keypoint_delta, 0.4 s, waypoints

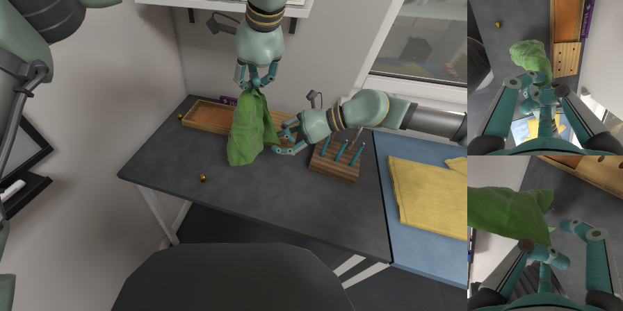R 121 405 447, -77 58 26, 54 82 -19, 48, tips 0 28 103, 30 17 147, -30 17 147. L 40 239 447, -5 93 37, -18 -37 91, 14, tips 0 -28 103, 8 -3 146, -8 -3 146. Base. Head -1 47. Camera 565, 0 74 68, 100 0 0

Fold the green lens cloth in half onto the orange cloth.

R490496494502504499498496501i500500500m500501500 L500500500502506488497495513t500500499i496501498m504501498 B500500500
